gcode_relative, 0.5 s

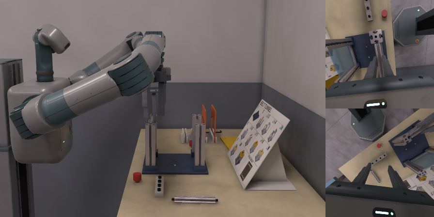R 474 -98 277, 0 0 -100, 68 73 0, 64. L 452 136 201, 6 0 -100, -100 1 -6, 19. Base. Camera 519 -1511 580, -1 98 -20, 100 1 0

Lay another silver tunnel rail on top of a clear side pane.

T2 G91 G1 X-0.4 Y0.2 Z-3.2 A0.2 B0.9 C0.0 S0.7
